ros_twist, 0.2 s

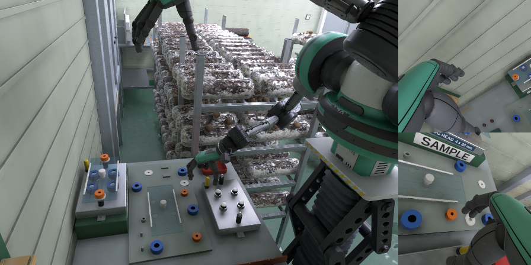R 382 -212 100, 0 1 -100, 85 -53 0, 75, tips 15 3 124, 23 92 125, 6 94 125, -10 40 66, -22 39 59. L 533 -50 605, 0 0 -100, -100 0 0, 96, tips 15 12 123, 21 -106 124, 4 -106 125, -13 -107 122, -28 -104 102. Base. Camera 603 526 720, -22 -85 -48, -97 22 6

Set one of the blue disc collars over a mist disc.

right_twist: {linear: {x: 0.049, y: 0.059, z: -0.043}, angular: {x: -0.01, y: 0.01, z: 0.54}}
right_gripper: {position: 0.055}
right_thumb: {thumb_x: 0.004, thumb_y: 0.048, thumb_z: 0.001}
right_index: {index_x: -0.001, index_y: -0.056, index_z: 0.002}
right_middle: {middle_x: 0.000, middle_y: -0.041, middle_z: 0.000}
right_ring: {ring_x: 0.000, ring_y: 0.000, ring_z: 0.000}
right_little: {little_x: 0.000, little_y: 0.000, little_z: 0.000}
left_twist: {linear: {x: 0.000, y: 0.000, z: 0.000}, angular: {x: 0.00, y: 0.00, z: 0.00}}
left_gripper: {position: 0.096}
left_thumb: {thumb_x: 0.000, thumb_y: 0.000, thumb_z: 0.000}
left_index: {index_x: 0.000, index_y: 0.000, index_z: 0.000}
left_middle: {middle_x: 0.000, middle_y: 0.000, middle_z: 0.000}
left_ring: {ring_x: 0.000, ring_y: 0.000, ring_z: 0.000}
left_little: {little_x: 0.000, little_y: 0.000, little_z: 0.000}
cmd_vel: {linear: {x: 0.000, y: 0.000}, angular: {z: 0.00}}
